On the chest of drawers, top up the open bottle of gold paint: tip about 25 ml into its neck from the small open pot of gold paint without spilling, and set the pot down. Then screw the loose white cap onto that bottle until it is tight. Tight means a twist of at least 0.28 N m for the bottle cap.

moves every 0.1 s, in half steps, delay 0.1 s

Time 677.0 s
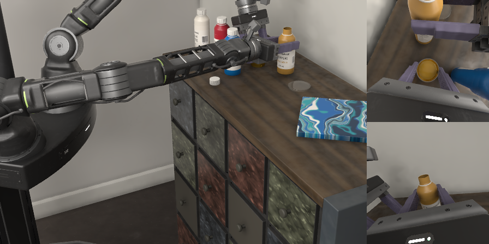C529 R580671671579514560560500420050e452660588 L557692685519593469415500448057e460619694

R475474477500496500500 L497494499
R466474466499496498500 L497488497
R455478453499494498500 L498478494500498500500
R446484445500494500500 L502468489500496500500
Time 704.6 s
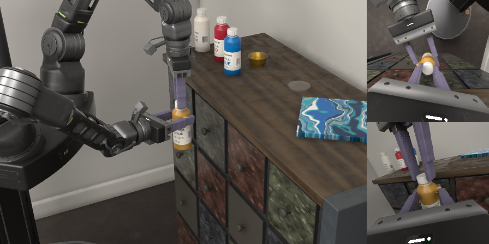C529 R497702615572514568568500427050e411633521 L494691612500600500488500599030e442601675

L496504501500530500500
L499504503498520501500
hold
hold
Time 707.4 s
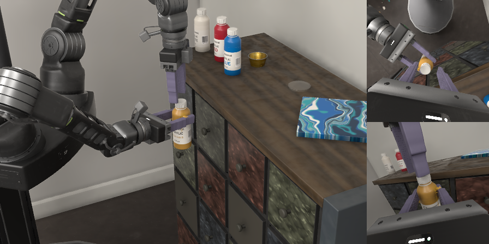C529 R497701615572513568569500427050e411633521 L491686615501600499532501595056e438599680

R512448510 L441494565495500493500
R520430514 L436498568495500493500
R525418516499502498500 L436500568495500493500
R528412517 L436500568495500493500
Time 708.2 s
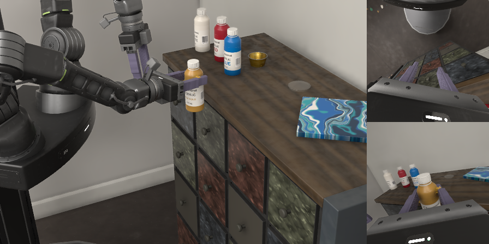C529 R509673622573513567568500427050e405616531 L466685642513599491533505594056e398597705

R573476541 L479500523
R579486546500504500500 L489500510
R581492545500506500500
R583492546
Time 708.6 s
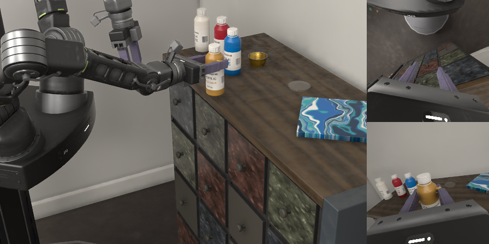C529 R524666631574513566566500425050e417619537 L461685648515598490533505594056e389600709

R581492547498506501500
R581494547498506501500
R579492547499506498500
R580496549
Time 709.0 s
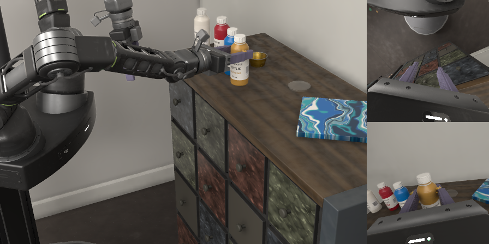C529 R543665642576513563564501423050e430624549 L461685648514598490533505594056e389600709

R577496553500504500500
R574500556
R570500562
R566502563499502498500
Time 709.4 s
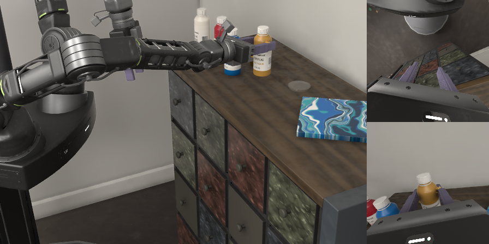C529 R561664654578513562562501422050e442633563 L461685648514598490533505594056e389600709

R561504563
R552510555
R543518542
R531526525
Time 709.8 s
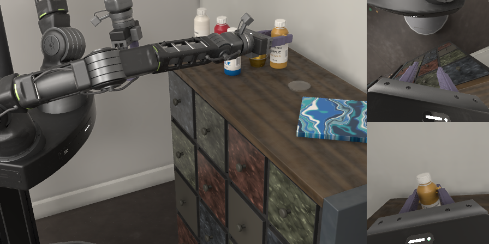C529 R575665668578513561562500421050e450650581 L461685648514598490533505594056e389600709

R517530513497502499500
R506526504
R500518500500502500500
R497510497
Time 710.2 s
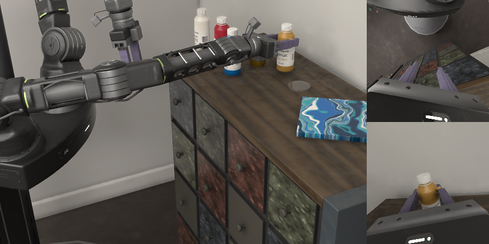C529 R580670672578513561561499421050e452661590 L461685648514598490533505594056e389600709

R495504498500500500522
hold
hold
hold
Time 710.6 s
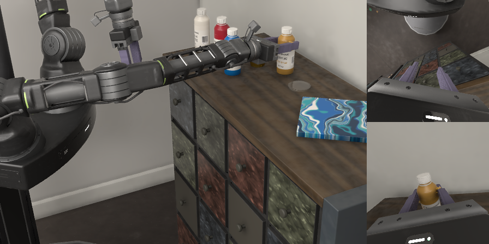C529 R580672672579513560561500421050e452662590 L461685648514598490533505594056e389600709

hold
hold
hold
hold
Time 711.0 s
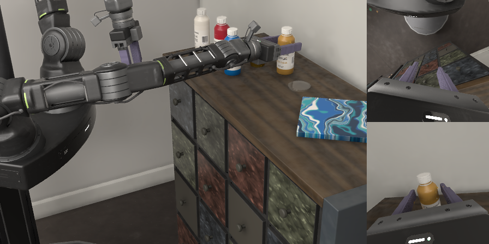C529 R579672672579514560561500421072e452662590 L461685648514598490533505594056e389600709

hold
hold
hold
hold
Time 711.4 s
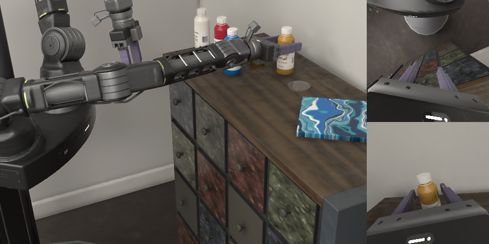C529 R580672672579514560561500421072e452662590 L461685648514598490533505594056e389600709

R496496495
hold
L497498497
hold
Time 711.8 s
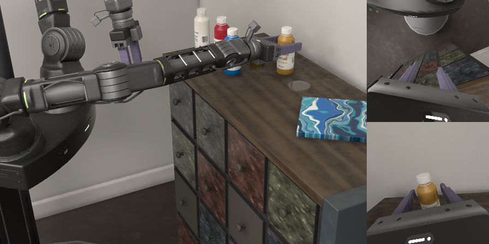C529 R580672672579514560561500421072e452661590 L461685648514598490533505594056e389600709

hold
R493494494
R490492489
R481486484
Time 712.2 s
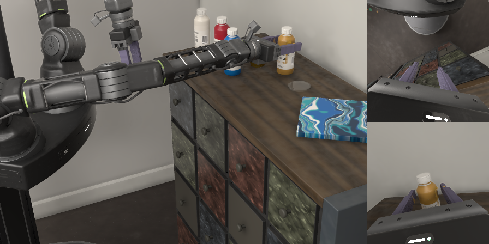C529 R579672671579514560561500421072e452660589 L461685648514598490533505594056e389600709

R470482477502500499503
R460478468
R453476464500500500507
R453476466
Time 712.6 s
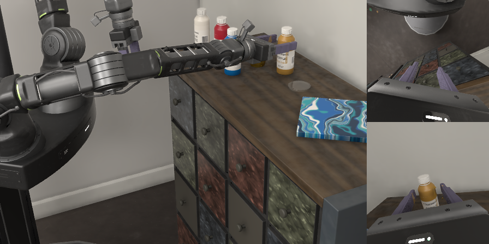C529 R574669666579513560561500421072e450648579 L461685648514598490533505594056e389600709

R459478468499500503506
R468484478
R478488487500498500500
R489494493
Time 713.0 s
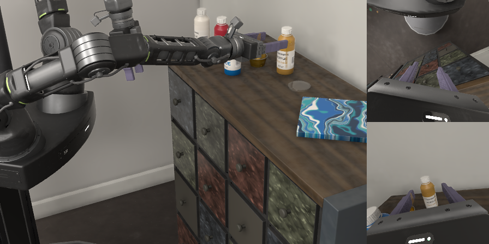C529 R565665660579514560560500420080e444635572 L461684648514598490533505594056e389600709

R495496498
hold
hold
hold
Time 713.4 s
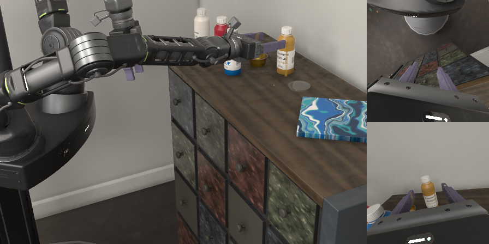C529 R564664659578514560561500421080e444634570 L461685648514598490533505594056e389600709

hold
R498498501
hold
hold
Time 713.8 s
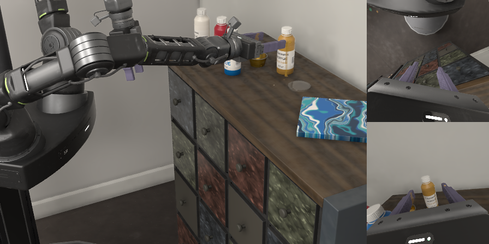C529 R564664659578514561561500421080e444634570 L461685648514598490533505594056e389600709

hold
hold
hold
hold
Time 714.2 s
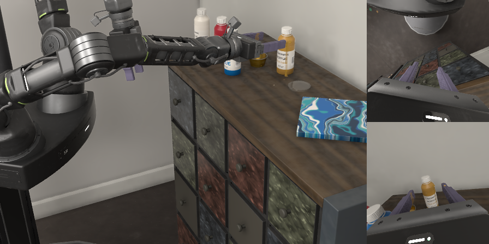C529 R564664659578514561561500421080e444634570 L461685648514598490533505594056e389600709

hold
hold
hold
hold
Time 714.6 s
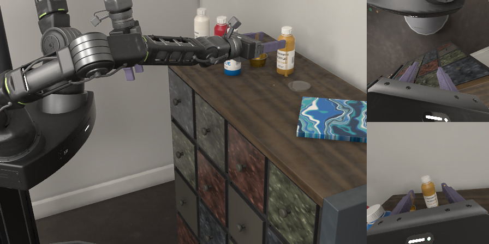C529 R564664659578514561561500421080e444634570 L461685648514598490533505594056e389600709

hold
hold
hold
hold
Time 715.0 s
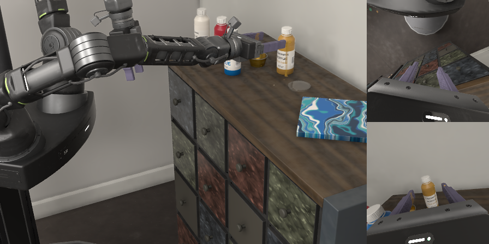C529 R564664659578514561561500421080e444634570 L461685648514598490533505594056e389600709

hold
hold
hold
hold
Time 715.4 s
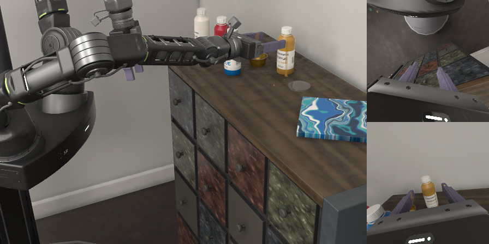C529 R564664659578514561561500421080e444634570 L461685648514598490533505594056e389600709

hold
hold
hold
hold
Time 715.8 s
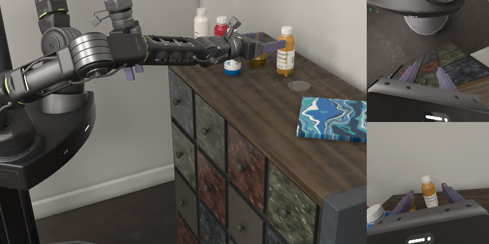C529 R564664659578514561561500421080e444634570 L461685648514598490533505594056e389600709

done
